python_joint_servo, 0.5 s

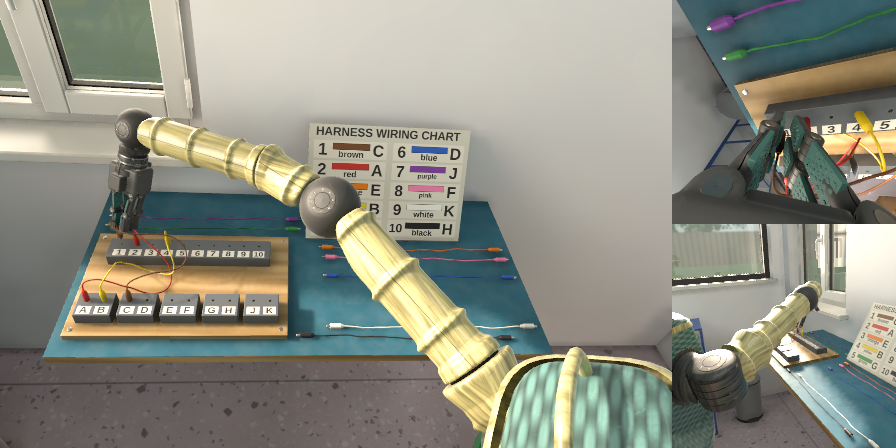R joints 108 15 48 34 -27 -85 -91, 1025 -181 97, -6 39 -92, -99 -16 -1, 11. Torso joints 464. Base. Camera 204 245 931, 37 -62 -69, -81 -58 10
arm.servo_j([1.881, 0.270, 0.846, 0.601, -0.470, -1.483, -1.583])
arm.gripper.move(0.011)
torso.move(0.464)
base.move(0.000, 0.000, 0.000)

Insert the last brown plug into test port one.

arm.servo_j([1.863, 0.276, 0.855, 0.598, -0.451, -1.481, -1.582])
arm.gripper.move(0.000)
